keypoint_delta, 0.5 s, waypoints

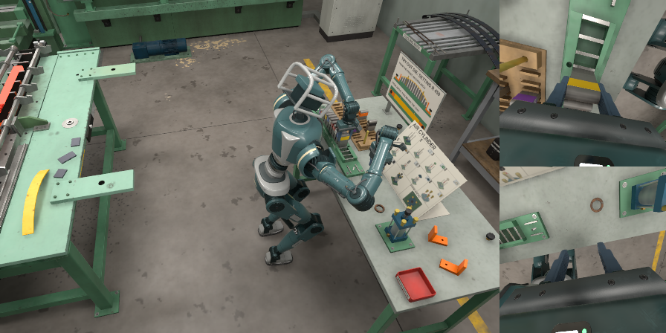R 561 1137 1045, -1 100 0, 22 0 -98, 54. L 513 1272 1399, 1 100 1, -98 1 -22, 50. Base. Camera 2229, -1 73 68, 100 1 0

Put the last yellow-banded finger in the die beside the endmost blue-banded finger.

R499500499501500502501500502 L501516501508499501489500495 B500500500
